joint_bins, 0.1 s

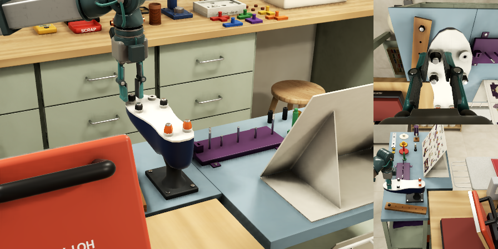R joints 41 102 171 171 0 -102 -133, 644 -510 171, 0 0 -100, 100 4 0, 26. Torso joints 648. Base. Camera 215 -1620 667, 41 80 -44, 89 -46 1

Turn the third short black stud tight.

128 128 128 128 128 128 128 68 128 128 128 128
